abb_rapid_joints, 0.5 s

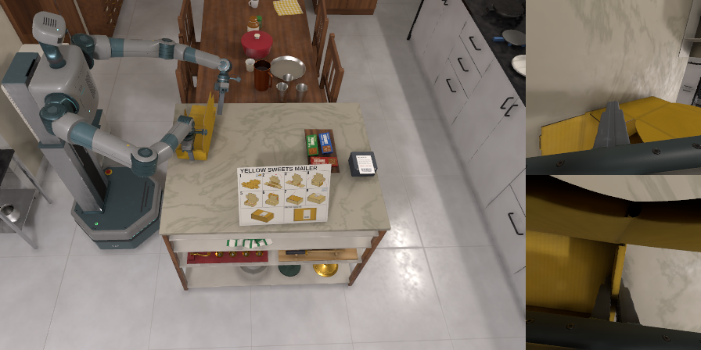R joints 85 31 -105 102 -99 74 -101, 586 -137 17, 0 0 -100, -12 -99 0, 9. L joints 67 29 -68 54 111 -80 27, 727 142 61, -14 -68 -72, 22 -73 65, 0. Torso joints 745. Base. Camera 859 -1394 1637, 5 57 -82, 100 -4 3
T_ROB_R: MoveAbsJ [84.6,31.2,-104.5,101.6,-98.7,73.8,-101.1], vmax, fine, tool0;
T_ROB_R: g_MoveTo 8.9;
T_ROB_L: MoveAbsJ [67.2,28.5,-67.5,54.2,111.4,-80.0,26.8], vmax, fine, tool0;
T_ROB_L: g_MoveTo 0.0;
Set_torso [744.7];
Set_base [0.0,0.0,0.0];

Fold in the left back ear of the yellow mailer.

T_ROB_R: MoveAbsJ [84.5,31.2,-104.5,101.3,-98.4,73.9,-101.4], vmax, fine, tool0;
T_ROB_R: g_MoveTo 4.1;
T_ROB_L: MoveAbsJ [65.1,32.5,-67.2,65.3,105.2,-75.0,16.2], vmax, fine, tool0;
